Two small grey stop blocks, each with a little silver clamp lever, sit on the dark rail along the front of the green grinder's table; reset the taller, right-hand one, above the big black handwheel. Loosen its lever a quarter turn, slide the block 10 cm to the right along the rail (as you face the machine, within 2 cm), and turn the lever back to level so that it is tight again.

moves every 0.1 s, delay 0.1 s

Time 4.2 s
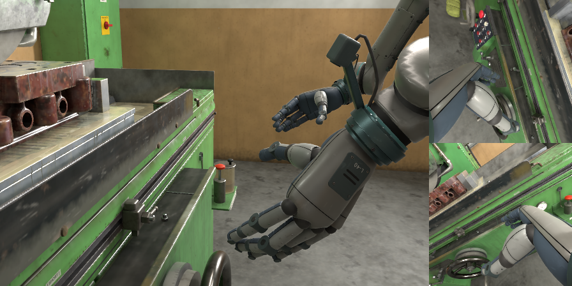C516 R549555489449544426423516562093t515490622i521603619m504605623r487605619l472601598e626462475 L510547361440542568534436569093t515510622i521397619m504395623r487394619l472398598e588509271

hold
Rt507504501i500503499m500501500
Rt534523501i501509496m500510498r500504498
Rt556553489i503523487m500522492r498514493l497504497
Rt550578469i505529479m500531485r497523486l494509493
Rt514586455i504525478m501534477r496528478l491515487
Rt485564462r497520483l492514485
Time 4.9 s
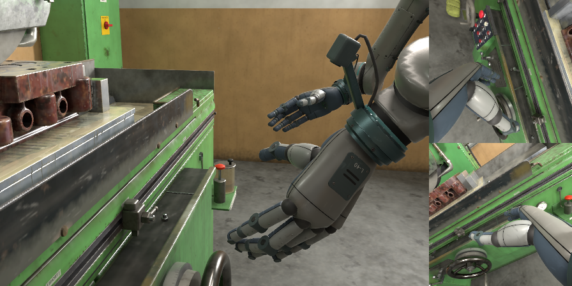C516 R549555489449544426423516562063t578554604i525631603m504633612r485624609l467608594e626462475 L510547361440542568534436569093t515510622i521397619m504395623r487394619l472398598e588509271

Rt480532481i501503497m500508492l495506494
Rt488510496i500497503m500499500r499505495l498502497
Rt496496507i501494507m500477517r500493507l499498502
Rt490489514i502484514m500424521r502450524l502481514
Rt482483516i503480515m501397492r507404505l511439516
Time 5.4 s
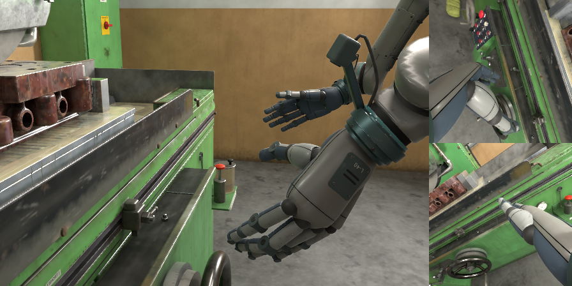C516 R549555489449544426423516562020t558598581i527634599m504633611r483634601l461617586e626462475 L510547361440542568534436569093t515510622i521397619m504395623r487394619l472398598e588509271

Rt476483511m501413461r508404471l517420490
Ri501491505m501456458r512440454l515435467
Rt490496500i500493504r505479465l512470465
Rt498497500m500497491r499495488l506493482
Rm500498493r500499493l503499493
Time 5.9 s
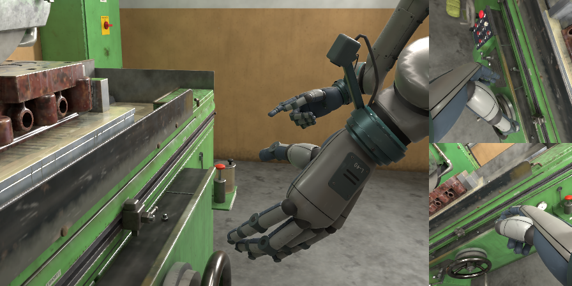C516 R549555489449544426423516562000t532580594i529613614m505530580r492527573l480529569e626462475 L510547361440542568534436569093t515510622i521397619m504395623r487394619l472398598e588509271

R499501497t501498501r500499497l501500497
R497502493501501500500r500499497
R494504485501502500500t500499500r500500498
R490505477502503500500
R485509466503504501500l501500500
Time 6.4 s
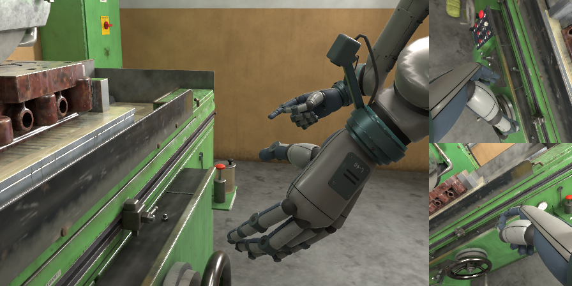C516 R547556484448544427424515564000t533578594i529611616m505529574r492526569l481529564e624461473 L510547361440542568534436569093t515510622i521397619m504395623r487394619l472398598e588509271

R480511457504505501500
R477514452505506501500
R477515452505506501500
R476515453504506501500e467506460
R474515454504507501500
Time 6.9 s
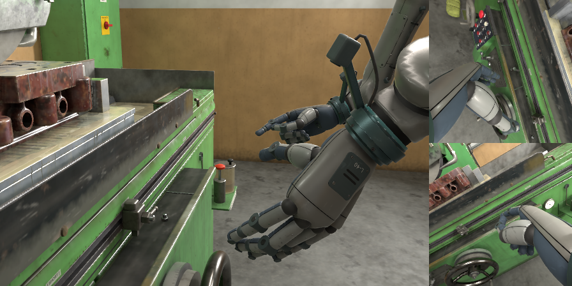C516 R535563461440549436431508571000t533578594i529611616m505529574r492526569l481529564e610462458 L510547361440542568534436569093t515510622i521397619m504395623r487394619l472398598e587509271

R473516454505508501500
R472516456505508501500
R470517458505507501500e479518468
R468519458505507501500e481522484
R466520461506508501500e481527491
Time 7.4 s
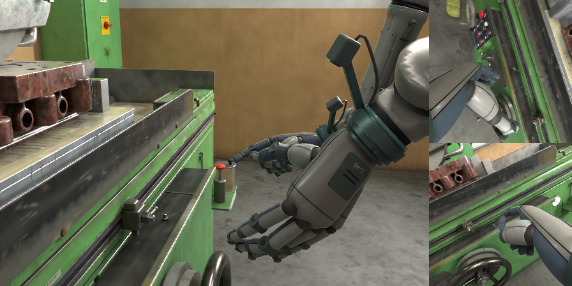C516 R519573437433553449440500580000t533578594i529611616m505529574r492526569l481529564e597472439 L510547361440542568534436569093t515510622i521397619m504395623r487394619l472398598e587509271

R464521465506509501500e480532494
R462522468506509501500e479539496
R459523472506509501500e480545498
R462522480506508501500e483547501
R467518489505506501500e488542502
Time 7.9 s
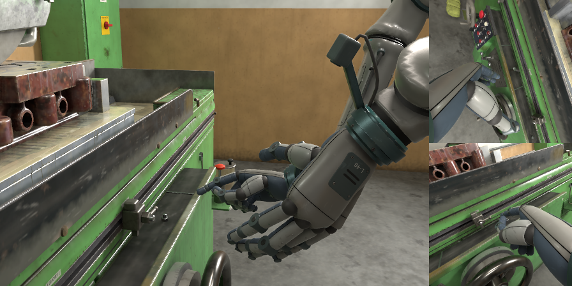C516 R498585419425557466453491588000t533578594i529611616m505529574r492526569l481529564e586493437 L510547361440542568534436569093t515510622i521397619m504395623r487394619l472398598e588509271

R476513497503505501500e493533505
R485508500502503501500e496523504
R492503502e498511501
R497501501501501501500e500504501
Re500502501
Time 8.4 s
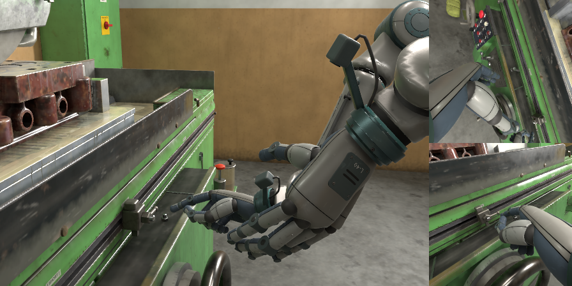C516 R489590417423558473458486590000t533578594i529611616m505529574r492526569l481529564e584504438 L510547361440542568534436569093t515510622i521397619m504395623r487394619l472398598e588509271

R500500501500500500500
hold
hold
R497502501
R493505501
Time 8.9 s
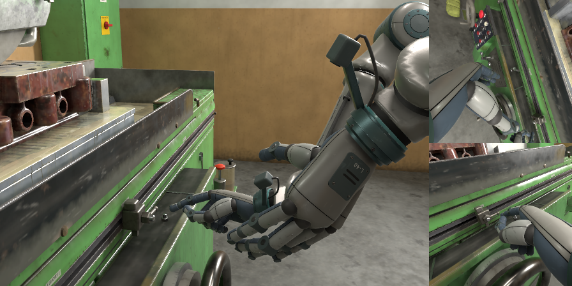C516 R489590418423558473458486590000t533578594i529611616m505529574r492526569l481529564e584505439 L510547361440542568534436569093t515510622i521397619m504395623r487394619l472398598e588510271

R489509501e499517505
R485511502e499523506
R483512503
R483510502
R485507500
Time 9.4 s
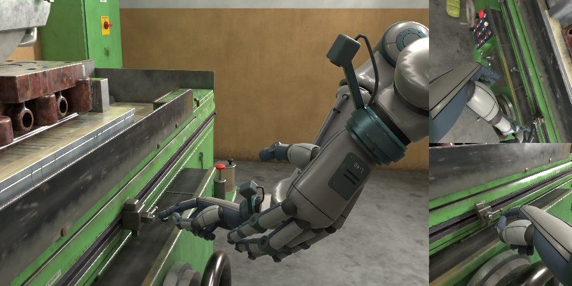C516 R481596419423558473459486590000t533578594i529611616m505529574r492526569l481529564e583516439 L510547361440542568534436569093t515510622i521397619m504395623r487394619l472398598e588509271

R489503500
R493500500
R496496500
R498494499
R498492500
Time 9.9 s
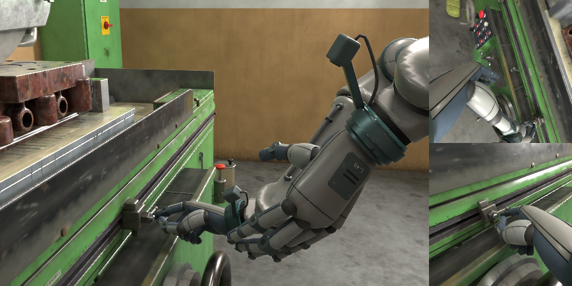C516 R477596419423558473459486590000t533578594i528610616m505529574r492526569l481529564e583519438 L510547361440542568534436569093t515510622i521397619m504395623r487394619l472398598e588509271

R497490500
R497488500
R497486501i503502499
R497485501i506502499
R497485501i508504498
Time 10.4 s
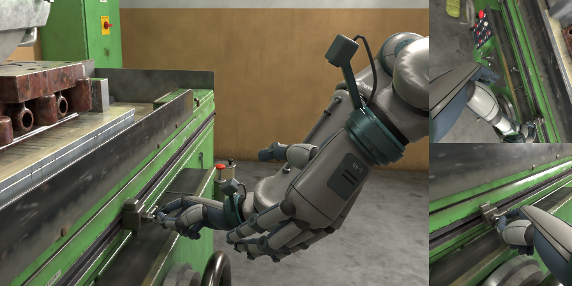C516 R476594419424558473459488590000t533578594i520605618m505529574r492526569l481529564e583516439 L510547361440542568534436569093t515510622i521397619m504395623r487394619l472398598e588510271

R496485501i511506498
Ri512507497
Ri513508497
Ri513508496
Ri511508495
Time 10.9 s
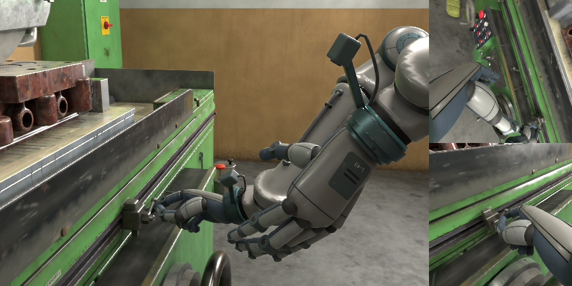C516 R476590418423558473459487590000t533578594i528608617m505529574r492526569l481529564e583514439 L510547361440542568534436569093t515510622i521397619m504395623r487394619l472398598e588509271

Ri509507495
Ri506504497
Ri502502499
R503497497i500499501
R507495494i499499501
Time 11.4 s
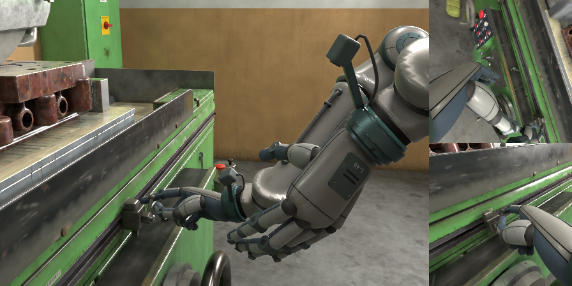C516 R475590419423558473459486590000t533578594i536616612m505529574r492526569l481529564e583514439 L510547361440542568534436569093t515510622i521397619m504395623r487394619l472398598e588510271

R507493491i498498502
R506492489i498497502
R502493489i498497502
R499496489i499495502
R498497490i499495502
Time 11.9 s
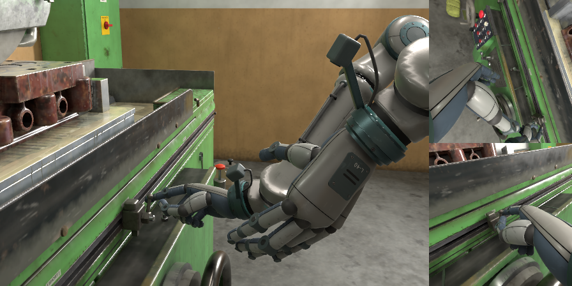C516 R478586414423558473459486590000t533578594i532615613m505529574r492526569l481529564e583510437 L510547361440542568534436569093t515510622i521397619m504395623r487394619l472398598e588510271

R499498492i499494502e499504498
R499499494i499496502e500505502
R500500496i500496502e499503499
Re500500499
Ri501493503
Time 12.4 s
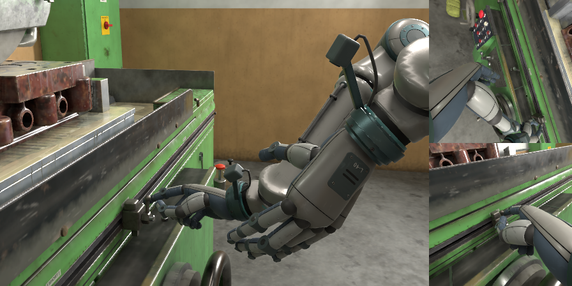C516 R477585412423558474459487590000t533578594i529616613m505529574r492526569l481529564e583511437 L510547361440542568534436569093t515510622i521397619m504395623r487394619l472398598e588510271

hold
R503498502i501491504
R506495507
R511495506i501491504
R516496500i500491504
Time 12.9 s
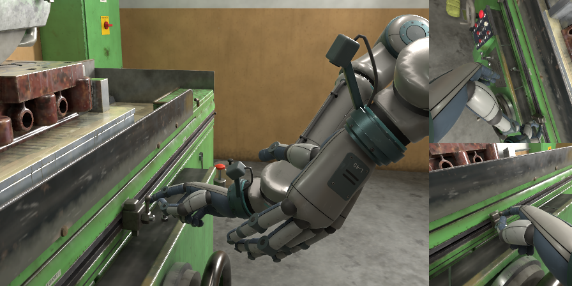C516 R479584413423558473459486590000t533578594i529610615m505529574r492526569l481529564e583507439 L510547361440542568534436569093t515510622i521397619m504395623r487394619l472398598e588510271

R512499491i500495502
R505502482i500503499
R495506477i500506498e498515487
R487509478e498527489
R481511485e500534491
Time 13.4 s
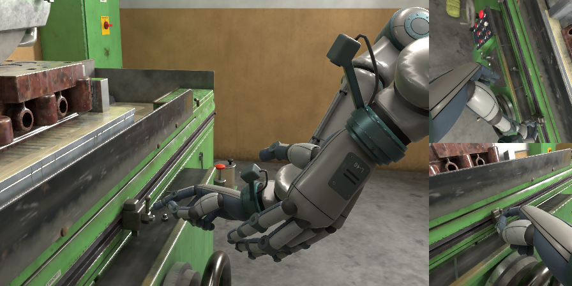C516 R481585406423558473459486590000t533578594i529609617m505529574r492526569l481529564e583512435 L510547361440542568534436569093t515510622i521397619m504395623r487394619l472398598e587509271

R479511493e500536490
R480509500e503530492
R484507504e503523492
R491505508e501512496
R497503512
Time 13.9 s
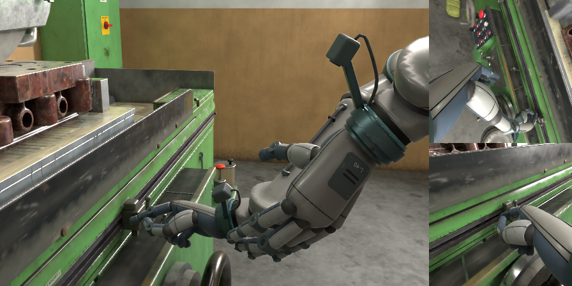C516 R471590404423558473459486590000t533578594i529610616m505529574r492526569l481529564e584525431 L510547361440542568534436569093t515510622i521397619m504395623r487394619l472398598e588509271

R501501517
R503500522i499499500
R504500530i498506497
R504500535
R504500537i498511496
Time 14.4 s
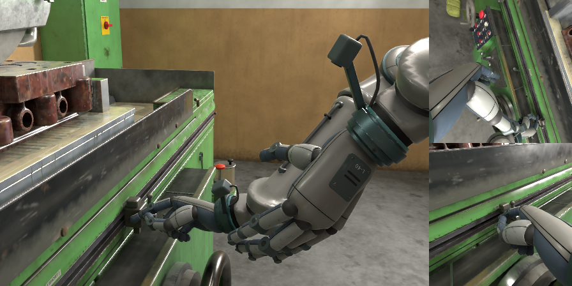C516 R473591413423558473457485589000t533578594i530601619m505529574r492526569l481529564e584521439 L510547361440541568534436569093t515510622i521397619m504395623r487394619l472398598e588509271

R504500536
R504500533i497513495
R503500529i497514494
R502499524i497514494
R501499518
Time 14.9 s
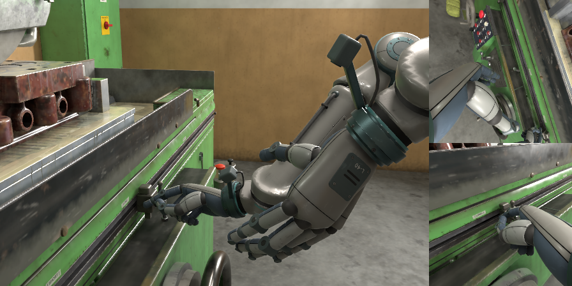C516 R476591427423558473458485589000t533578594i528605617m505529574r492526569l481529564e585517449 L510547361440541568534436569093t515510622i521397619m504395623r487394619l472398598e588509271

R500500512i499512494
R499500507i500512494
hold
hold
Ri501509496
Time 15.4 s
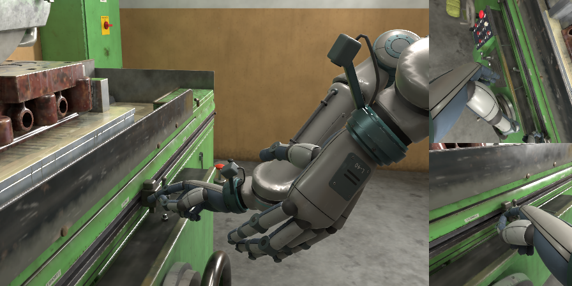C516 R476591430423558473458486590000t533578594i527610615m505529574r492526569l481529564e585516450 L510547361440542568534436569093t515510622i521397619m504395623r487394619l472398598e588509271

R499498503i502508496
R501496499i502509496
R505494495i502509496
R510491495i502506497
R512489499i501505497
R511489505i501503498
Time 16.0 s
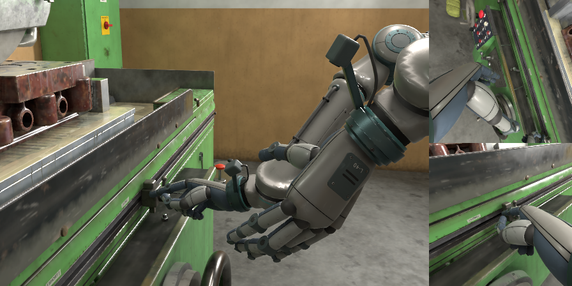C516 R479588428423558473458486590000t533578594i530618612m505529574r492526569l481529564e585511451 L510547361440542568534436569093t515510622i521397619m504395623r487394619l472398598e588509271

R508492510i500499501
R504495514i499494503
R502498514i499493504
R502499514
R502500514i499498501
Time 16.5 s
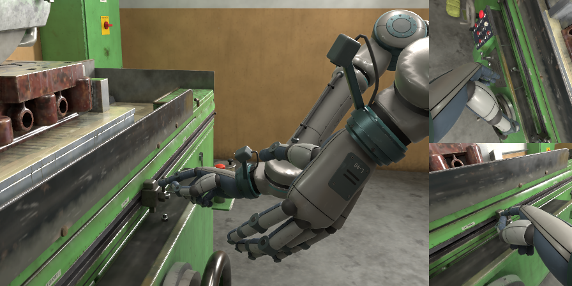C516 R482584434423558473458486590000t533578594i530612615m505529574r492526569l481529564e587507457 L510547361440542568534436569093t515510622i521397619m504395623r487394619l472398598e588509271

R502502514i498500500
R501504513
R501506512i497501499
R500508511
R499511510
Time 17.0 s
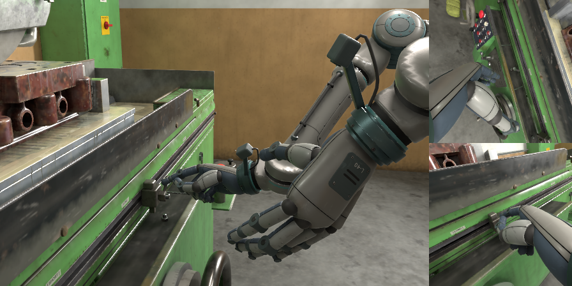C516 R483586440423558473458485590000t533578594i530608617m505529574r492526569l481529564e588508460 L510547361440542568534436569093t515510622i521397619m504395623r487394619l472398598e588509271

R499514508i497503499
R499516505i497503499
R498516502
R500517500i498500500
R501518500
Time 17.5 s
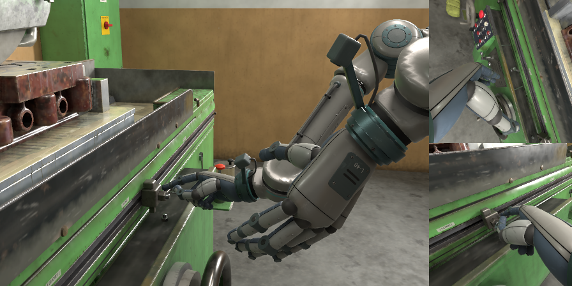C516 R482592443422557474459485590000t533578594i532613614m505529574r492526569l481529564e588514459 L511547361440542568534436569093t515510622i521397619m504395623r487394619l472398598e588509271

R501518500i495498501
R500518500i491494503
Ri488497503
Ri485489507
Ri484487507
